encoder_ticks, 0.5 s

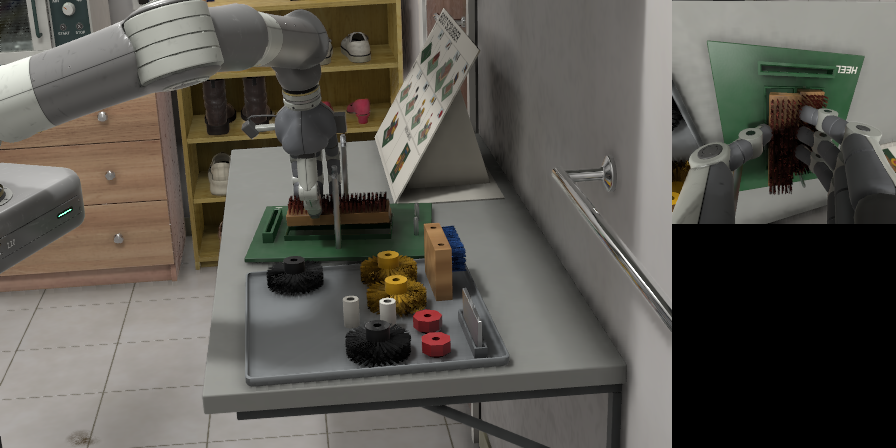R joints 5 70 81 107 -94 76 -30, 404 451 82, -3 21 -98, -29 93 21, 32, tips 0 -28 175, 30 28 178, 0 28 178, -30 28 178. Torso joints 721. Camera 1124 -1166 690, -37 86 -35, 93 37 -5
2106,2847,2975,3260,973,2914,1702,32,0,-28,175,30,28,178,0,28,178,-30,28,178,721

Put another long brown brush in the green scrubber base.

2111,2855,2970,3267,967,2898,1709,17,0,-1,164,30,11,174,0,12,173,-30,12,173,721
